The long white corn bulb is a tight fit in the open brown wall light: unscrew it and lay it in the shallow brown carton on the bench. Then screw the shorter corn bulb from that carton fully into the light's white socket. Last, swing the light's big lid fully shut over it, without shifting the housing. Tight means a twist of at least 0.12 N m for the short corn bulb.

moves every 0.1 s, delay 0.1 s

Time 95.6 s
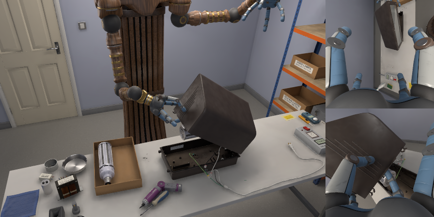C534 R525711541591534477463592488053t500464680i646500657m501537680r354500657e428728648 L650602637468569436418513555195t500610679i610500679m500390679r390500679e637624750

R489515498501499495500t500494500m499498497
R489515498501500495500t500494500m499497497
R489515497502500495500t500496500m498493497
R489516497501500495500t500498499m498491496
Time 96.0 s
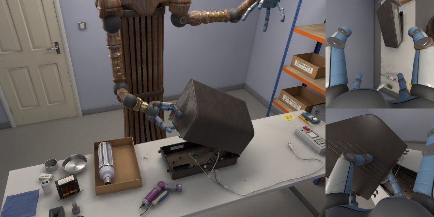C534 R519718539593529478469594490073t500456679i646500657m501548680r354500657e425729651 L649602636468569436418513555195t500610679i610500679m500390679r390500679e637624750

R490517498501500495500t500505498m499490497r501500501
R490517498501500495500t500501500m499494499
R491516498501499495500t500503499i499500501m499490497 L498499502
R492515499501499495500t500504499i497500502m499484496r503500502
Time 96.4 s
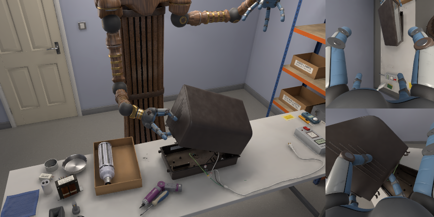C534 R514727537595523478475596492077t500458678i646500657m501554681r354500658e424730653 L649602636468569436418513555195t500610679i610500679m500390679r390500679e637624750

R493514499501500495500t500501499i498500502m499484496r502500502
R494514499501500495500t500495500i500500499m499489497r499500500
R494514499501500496500t500492501i502500498m499493498r498500498
R494513499501500496500t500490502m499494498
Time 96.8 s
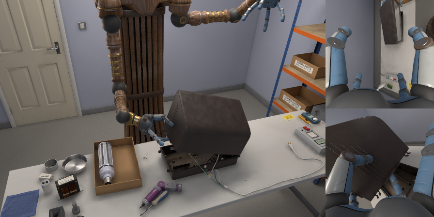C534 R511735536596518479481598494080t500457677i644500659m501557681r355500658e423730653 L649602637468569436418513555195t500610679i610500679m500390679r390500679e637624750

R495513499500499496500t500489502i503500497m499492498r498500498
R496513500500499496500t500487502i503500497m499490497r495500496
R497512500501500496500t500488502m499487497
R497511500501500496500t500487501i503500497m499487496r498500498
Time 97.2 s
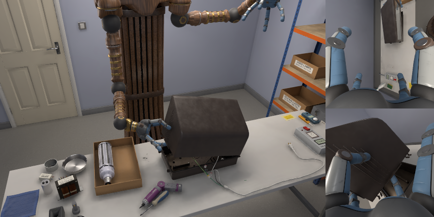C534 R507742535597513479486599496099t500447678i641500662m500565680r355500658e422730653 L649602636468569436418513555195t500610679i610500679m500390679r390500679e637624750

R497510500500499497500t500496501i505500495m499492497
R497510500500499497500t500503500i505500496m499488497r501500501
R498509501501500497500t500504499m500491498r501500501
R498509501500500498500t500509498i501500499m500478497r505500505
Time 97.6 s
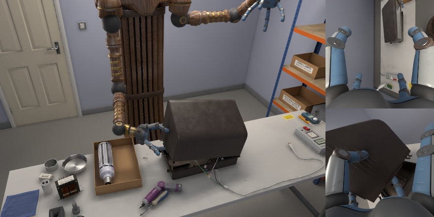C534 R505748534598507479492600498107t500445678i641500662m500571679r354500658e422730652 L650602636468569436418513555195t500610679i610500679m500390679r390500679e637624750

R499508501500499498500t500511497i495500504m499470495r507500506
R499507501500499498500t500509498i494500505m499470496r507500506
R499506501500499499500t500501500i500501500m499475497r501500500
R498505500500500498500t500488502i505500496m499487499r495500496
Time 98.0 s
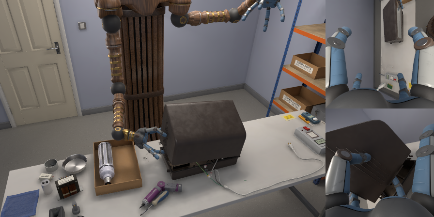C534 R504753534598504479496600499098t500453676i636500666m501571679r362500665e422729650 L649602636468569436418513555195t500610679i610500679m500390679r390500679e637624750

R498505500500500498500t500479503m499497500r495500496
R499505500500500498500t500483503i505500496m499494500
R500504500500499498500t500481502i505500495m499494499r495500495
R500503501500499499500t500480501i505500495m499491499r496500496
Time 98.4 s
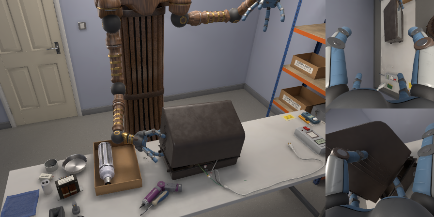C534 R502758534598500479500600500121t500439678i642500662m501579680r358500661e423729648 L649602636468569436418513555195t500610679i610500679m500390679r390500679e637624750

R501502501500499499500t500480500i505500496m498490499r495500496
R501502501t500483499i505500496m498488499r497500497
R500501501500500500500t500504500i503500497m499491501r497500497
R500500501500500500500t500520500i498500502m499479501r503500502
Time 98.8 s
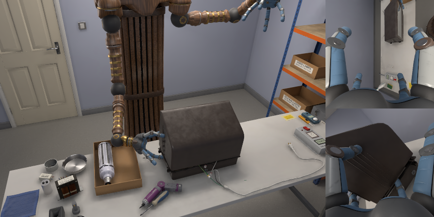C534 R502761533598497480503600501149t500418678i645500658m501587678r356500659e423728646 L650602636468569436418513555195t500610679i610500679m500390679r390500679e637624750

R499501501t500530498i494500505m499465499r508500506
R499503500t500530495i493500506m499457496
R498503499t500517497i491500507m498463497r508500506
R496501498t500499500i492500506m498478498r508500505
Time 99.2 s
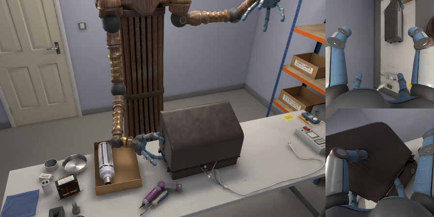C534 R501763533598497479504600502113t500446676i639500664m502579679r362500664e423728645 L649602637468569436418513555195t500610679i610500679m500390679r390500679e637624750

R493499498499500500500t500489503i493500505m499489499r508500505
R491500499t500482503i512500490m500493499r489500492 L497498503
R491500499t500482502m501497499r488500492
R492500498t500484501m501498499r489500492
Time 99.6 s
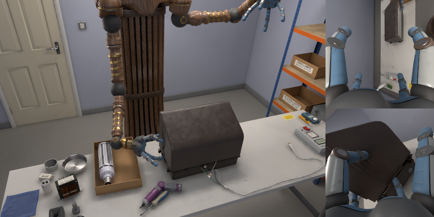C534 R500765533598497480503600501124t500436678i638500664m499580679r362500664e423727643 L650602637468569436418513555195t500610679i610500679m500390679r390500679e637624750

R491499498m501492500r495500495
R492499499m501492500
R495500500m500498500 L498499500
Rm500501500 L498499500
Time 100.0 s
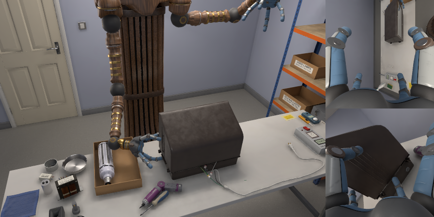C534 R496764531598497480503600501130t500424679i646500658m501574679r355500658e422727642 L649602637468569436418513555195t500610679i610500679m500390679r390500679e637624750

hold
hold
R495494499501500502500
R489486498501500504500
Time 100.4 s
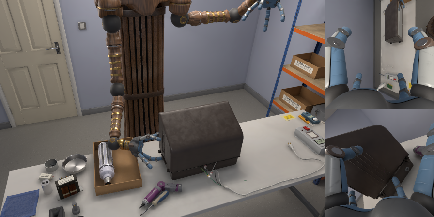C534 R496765531598498480503600501132t500424679i646500658m501575679r355500657e422727643 L650602637468569436418513555195t500610679i610500679m500390679r390500679e637624750

R482474496501500508500
R476464494502500511500
R473456491503500512500
R472455491503500512500
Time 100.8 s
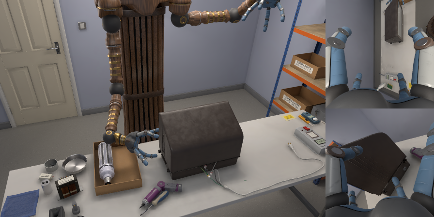C534 R488753529597511480489599504132t500424679i646500658m500575679r355500657e420729646 L649602637468569436418513555195t500610679i610500679m500390679r390500679e637624750

R473455491502499511500
R474456491501499510500
R476459492501499508500 L498499501
R479464494501500507500
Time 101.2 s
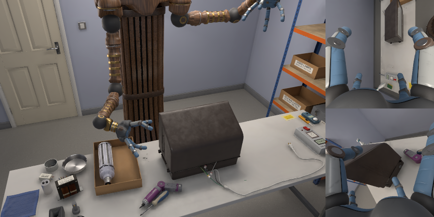C534 R478736525594527480474596507132t500424679i646500658m500575679r354500657e419728643 L650602637468569436418513555195t500610679i610500679m500390679r390500679e637624750

R485474496501500505500
R491484498
R495492500500499500500
hold
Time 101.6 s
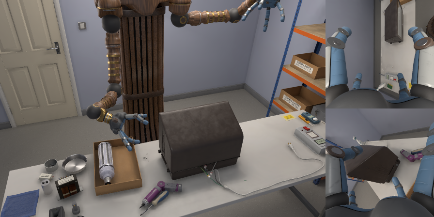C534 R472725523592534481467594509132t500424679i646500658m500575679r354500657e418726638 L649602637468569436418513555195t500610679i610500679m500390679r390500679e637624750

R499500500500500500500
hold
R499499501
hold
